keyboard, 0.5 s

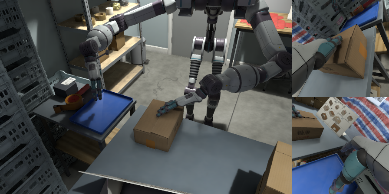R -309 740 1016, 3 99 -11, 14 -12 -98, 119, tips 22 -14 152, 30 130 154, 5 130 154. L 143 849 888, -20 97 -16, 96 23 17, 35, tips 73 -128 92, 37 -176 120, 6 -189 126. Base. Camera 913, -3 62 79, 100 5 0

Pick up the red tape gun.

R> a123 r1 w56 q13 j10 L> x15 middle -1 0 1
